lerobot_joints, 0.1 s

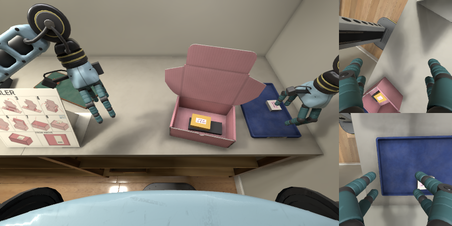R joints 83 92 -84 111 91 -89 20, 385 -435 117, 0 2 -100, 100 -1 0, 68, tips 19 -42 131, 19 42 131, -19 42 131, -19 -42 131. L joints 75 60 -63 113 -71 108 87, 370 211 184, -29 -18 -94, 81 47 -34, 112, tips 19 66 131, 19 -66 131, -19 -66 131, -19 66 131. Torso joints 701. Base. Head 0 58. Camera 121 -1 536, 53 0 -85, 0 -100 0
{"right_j1.pos": 83.5, "right_j2.pos": 92.3, "right_j3.pos": -83.8, "right_j4.pos": 111.4, "right_j5.pos": 91.2, "right_j6.pos": -89.4, "right_j7.pos": 19.7, "right_grip.pos": 61, "right_thumb_x.pos": 18.6, "right_thumb_y.pos": -42.1, "right_thumb_z.pos": 130.9, "right_index_x.pos": 18.6, "right_index_y.pos": 42.3, "right_index_z.pos": 131.1, "right_middle_x.pos": -18.6, "right_middle_y.pos": 41.9, "right_middle_z.pos": 131.1, "right_ring_x.pos": -18.6, "right_ring_y.pos": -41.8, "right_ring_z.pos": 131.2, "left_j1.pos": 74.7, "left_j2.pos": 59.7, "left_j3.pos": -62.7, "left_j4.pos": 112.8, "left_j5.pos": -70.9, "left_j6.pos": 107.6, "left_j7.pos": 87.1, "left_grip.pos": 100, "left_thumb_x.pos": 18.6, "left_thumb_y.pos": 65.9, "left_thumb_z.pos": 131.4, "left_index_x.pos": 18.6, "left_index_y.pos": -66.4, "left_index_z.pos": 131.2, "left_middle_x.pos": -18.6, "left_middle_y.pos": -66.1, "left_middle_z.pos": 130.9, "left_ring_x.pos": -18.6, "left_ring_y.pos": 66.3, "left_ring_z.pos": 130.9, "t1.pos": 700.5, "forward.pos": 0.0, "left.pos": 0.0, "turn_left.pos": 0.0, "pan.pos": -0.1, "tilt.pos": 57.9}

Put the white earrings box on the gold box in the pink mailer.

{"right_j1.pos": 83.1, "right_j2.pos": 82.2, "right_j3.pos": -82.6, "right_j4.pos": 94.8, "right_j5.pos": 89.1, "right_j6.pos": -90.3, "right_j7.pos": 11.6, "right_grip.pos": 61, "right_thumb_x.pos": 18.6, "right_thumb_y.pos": -42.9, "right_thumb_z.pos": 130.8, "right_index_x.pos": 18.6, "right_index_y.pos": 42.1, "right_index_z.pos": 131.1, "right_middle_x.pos": -18.6, "right_middle_y.pos": 42.1, "right_middle_z.pos": 131.1, "right_ring_x.pos": -18.6, "right_ring_y.pos": -42.5, "right_ring_z.pos": 131.2, "left_j1.pos": 74.7, "left_j2.pos": 59.7, "left_j3.pos": -62.7, "left_j4.pos": 112.8, "left_j5.pos": -70.9, "left_j6.pos": 107.7, "left_j7.pos": 87.1, "left_grip.pos": 100, "left_thumb_x.pos": 18.6, "left_thumb_y.pos": 66.0, "left_thumb_z.pos": 131.3, "left_index_x.pos": 18.6, "left_index_y.pos": -66.3, "left_index_z.pos": 131.2, "left_middle_x.pos": -18.6, "left_middle_y.pos": -66.0, "left_middle_z.pos": 131.0, "left_ring_x.pos": -18.6, "left_ring_y.pos": 66.2, "left_ring_z.pos": 131.0, "t1.pos": 700.5, "forward.pos": 0.0, "left.pos": 0.0, "turn_left.pos": 0.0, "pan.pos": 0.0, "tilt.pos": 57.9}
